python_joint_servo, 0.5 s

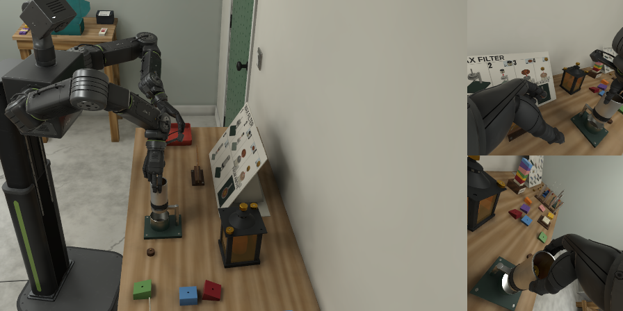R joints 126 22 -144 109 97 -80 154, 480 -222 198, 0 0 -100, 10 -100 0, 50, tips 13 6 105, 20 69 106, 5 69 106, -9 36 47, -18 35 43. L joints 93 54 -102 132 38 -42 119, 460 31 252, 0 -71 -70, -100 -1 0, 72, tips 13 3 105, 18 -81 106, 3 -82 106, -11 -82 102, -24 -82 89. Torso joints 830. Base. Camera 762 -1342 1096, -3 83 -56, 99 9 7
right.servo_j([2.200, 0.381, -2.513, 1.902, 1.688, -1.389, 2.688])
right.gripper.move(0.050)
right.move_thumb(0.013, 0.006, 0.105)
right.move_index(0.020, 0.069, 0.106)
right.move_middle(0.005, 0.069, 0.106)
right.move_ring(-0.009, 0.036, 0.047)
right.move_little(-0.018, 0.035, 0.043)
left.servo_j([1.619, 0.935, -1.779, 2.307, 0.665, -0.731, 2.086])
left.gripper.move(0.072)
left.move_thumb(0.013, 0.003, 0.105)
left.move_index(0.018, -0.081, 0.106)
left.move_middle(0.003, -0.082, 0.106)
left.move_ring(-0.011, -0.082, 0.102)
left.move_little(-0.024, -0.082, 0.089)
torso.move(0.830)
base.move(0.000, 0.000, 0.000)

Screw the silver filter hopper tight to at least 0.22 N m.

right.servo_j([2.303, 0.605, -2.584, 2.193, 1.127, -1.114, 2.212])
right.gripper.move(0.060)
right.move_thumb(0.013, 0.001, 0.104)
right.move_index(0.020, 0.076, 0.106)
right.move_middle(0.005, 0.075, 0.106)
right.move_little(-0.018, 0.034, 0.044)
left.servo_j([1.619, 0.933, -1.779, 2.307, 0.664, -0.733, 2.087])
left.move_index(0.017, -0.081, 0.106)
left.move_ring(-0.011, -0.083, 0.102)
left.move_little(-0.023, -0.083, 0.089)
